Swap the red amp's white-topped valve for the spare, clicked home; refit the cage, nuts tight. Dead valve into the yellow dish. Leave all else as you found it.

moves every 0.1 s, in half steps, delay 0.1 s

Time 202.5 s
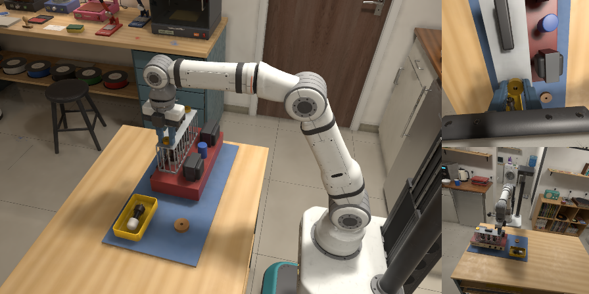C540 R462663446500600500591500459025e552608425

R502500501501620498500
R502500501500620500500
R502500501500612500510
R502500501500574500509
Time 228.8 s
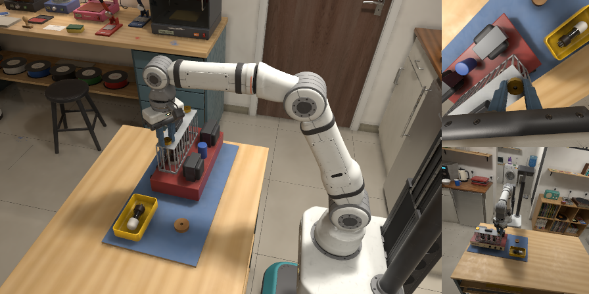C540 R462663446500600500424500435025e552608425

R501500498500616500500
R500500500500618500500
R500500500500618500500
R500500500500618500500
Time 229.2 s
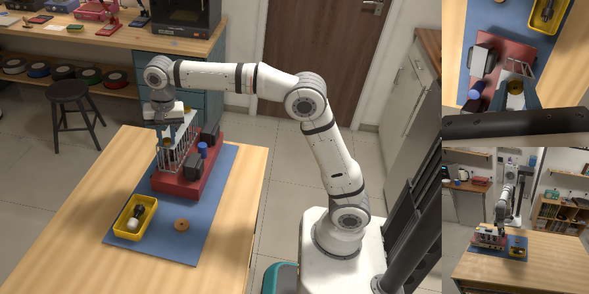C540 R462663446500600500400500497025e552608425

R500500500500618500500
R500500500502618501500
R500500500502616501500
R500500500500616500500
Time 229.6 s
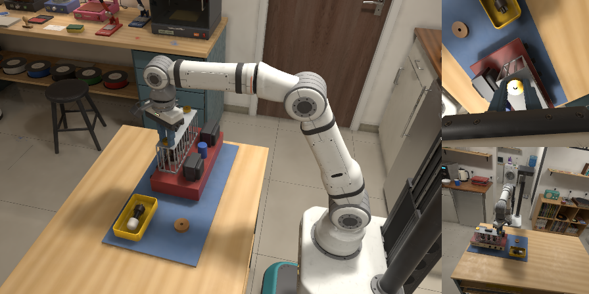C540 R462663446500600500437500577025e552608425

R500500500500616500500
R500500500501618498500
R499500502501618498500
R499500502502618501500
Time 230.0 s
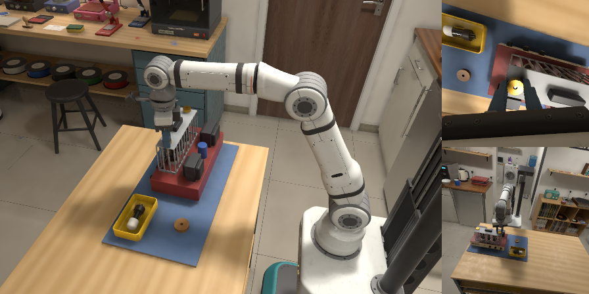C540 R462663446500600499501501600025e552608425

R499500502502616501500
R499500502500616500500
R499500502500618500500
R500500503501616498500
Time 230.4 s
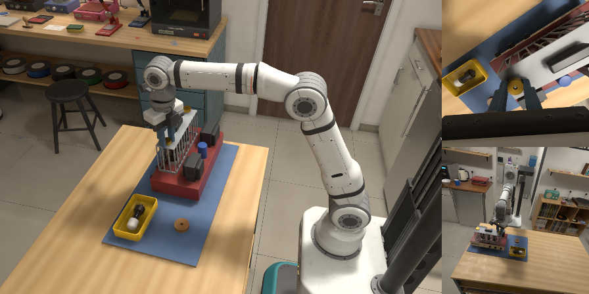C540 R462664446500600499579500561025e552608425

R500500503501604498500
R500500503501590498500
R500500503501582498500
R500500503501580498500
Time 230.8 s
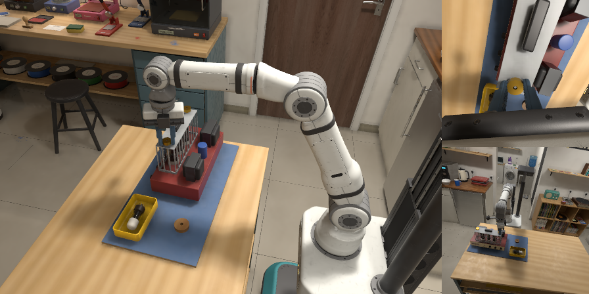C540 R462664446500600499600500503025e552608425

R500500503501580498500
R500500503501576498500
R500500503501552498500
hold
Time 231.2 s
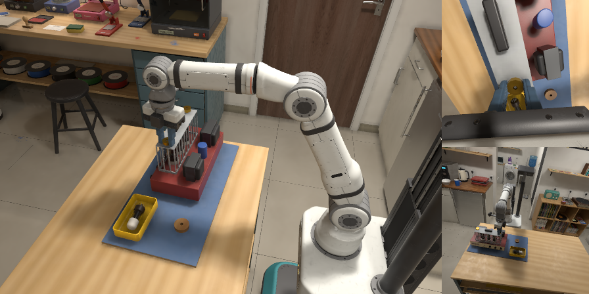C540 R462664446500600499588500453025e552608425

R502500501500508500500
hold
hold
R502500501500504500513
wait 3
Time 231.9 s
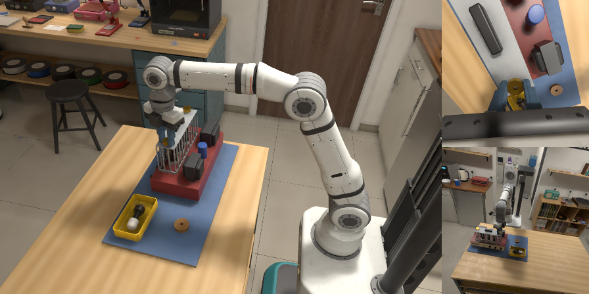C540 R462664446500600499583500445025e552608425

hold
hold
hold
hold
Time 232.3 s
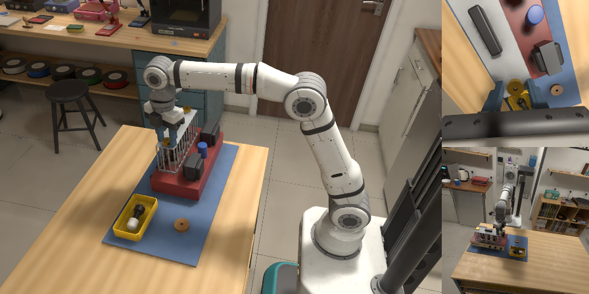C540 R462664446500600499583499444038e552608425

R500482500502500504500
R498454499503500510500
R512436497504500518532
R540442490507500528500
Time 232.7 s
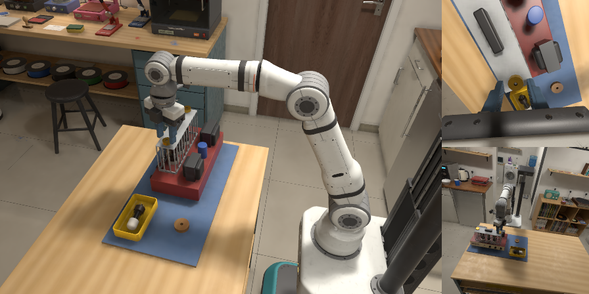C540 R462658446496600501582504444038e554607424

R566450484510500534500
R580454479510500537500
R580460479508500536500
R580462479508500536500
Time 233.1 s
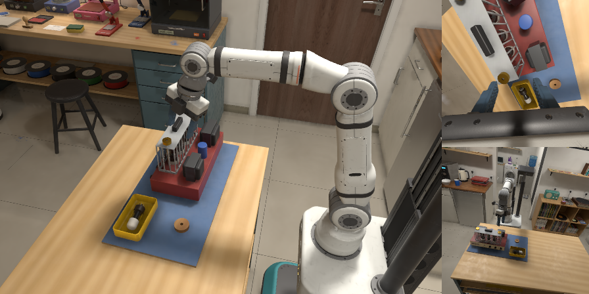C540 R475649443473596506579526444063e577598419

R576462481508500533500
R563468485507500528500
R542480491504500518500
R519490494
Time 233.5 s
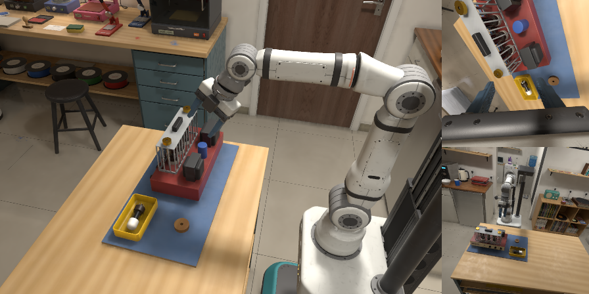C540 R489642440453588511571545446070e604596412

hold
hold
hold
R502500501
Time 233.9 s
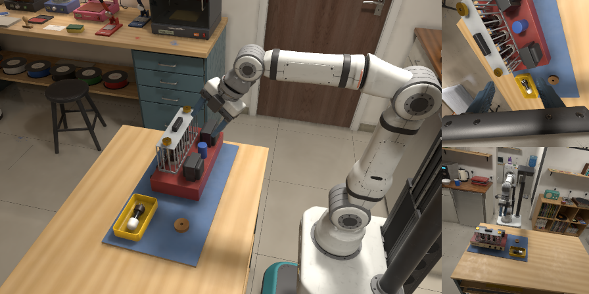C540 R490641439452587511570546446070e609596411

hold
hold
hold
hold
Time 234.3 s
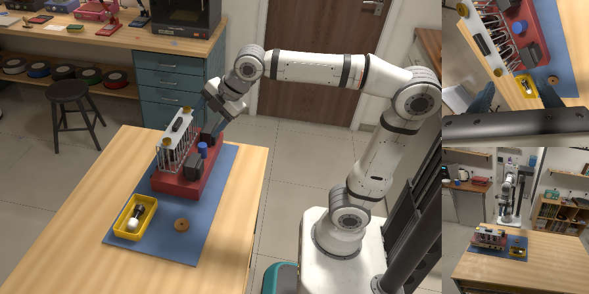C540 R490641440452587511570546446070e609596411

hold
hold
hold
hold
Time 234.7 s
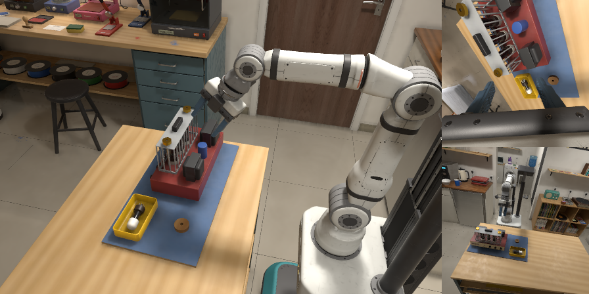C540 R490641440452587511570546446070e609596411

done
